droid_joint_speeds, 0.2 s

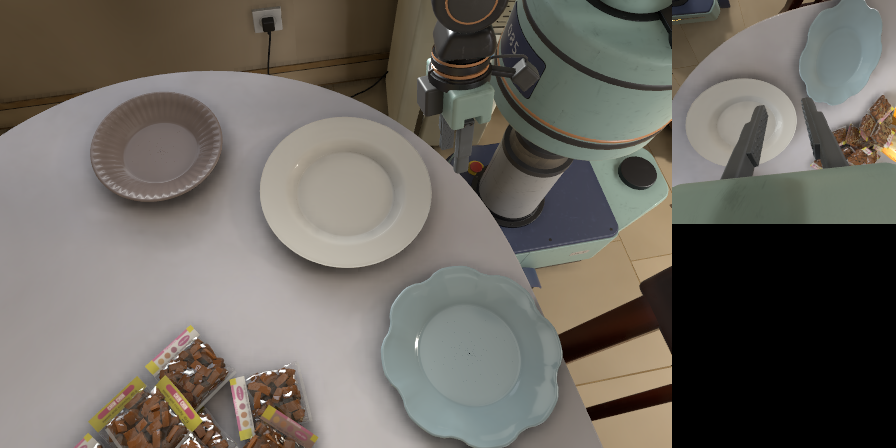R joints -27 25 0 129 42 28 -15, 378 256 179, -7 31 -95, -5 95 31, 38. Torso joints 149. Camera 612 598 785, -10 -41 -90, -98 19 2

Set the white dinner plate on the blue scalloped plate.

[0.92, 0.33, 0.24, -0.15, 0.57, 0.47, -1.32, 0.53, 0.000]
